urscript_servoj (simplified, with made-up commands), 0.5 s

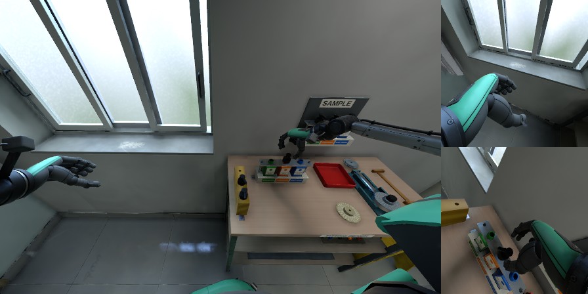R joints 71 92 -83 103 90 -35 -4, 465 -442 179, 5 0 -100, 97 24 5, 56, tips 15 11 124, 24 82 125, 6 82 125, -10 40 66, -21 39 60. L joints 34 89 -42 130 50 -42 95, 467 254 254, 25 -51 -82, -91 -42 -1, 64, tips 15 -7 124, 21 -86 125, 4 -86 126, -12 -87 121, -28 -89 109. Torso joints 334. Base. Camera 102 -24 600, 72 -22 -65, -28 -96 1
right: servoj([1.2326, 1.6099, -1.4492, 1.7966, 1.5691, -0.6193, -0.0782])
right: rq_move(106)
right: set_thumb([0.015, 0.011, 0.124])
right: set_index([0.024, 0.082, 0.125])
right: set_middle([0.006, 0.082, 0.125])
right: set_ring([-0.010, 0.040, 0.066])
right: set_little([-0.021, 0.039, 0.060])
left: servoj([0.6000, 1.5566, -0.7281, 2.2715, 0.8680, -0.7384, 1.6494])
left: rq_move(85)
left: set_thumb([0.015, -0.007, 0.124])
left: set_index([0.021, -0.086, 0.125])
left: set_middle([0.004, -0.086, 0.126])
left: set_ring([-0.012, -0.087, 0.121])
left: set_little([-0.028, -0.089, 0.109])
set_torso([0.334])
set_base([0.000, 0.000, 0.0000])

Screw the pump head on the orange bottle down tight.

right: servoj([1.2338, 1.6065, -1.4425, 1.7870, 1.5741, -0.6710, -0.0847])
right: rq_move(105)
right: set_thumb([0.014, 0.010, 0.124])
left: set_ring([-0.012, -0.086, 0.121])
left: set_little([-0.027, -0.089, 0.110])
set_base([0.000, 0.000, 0.0002])
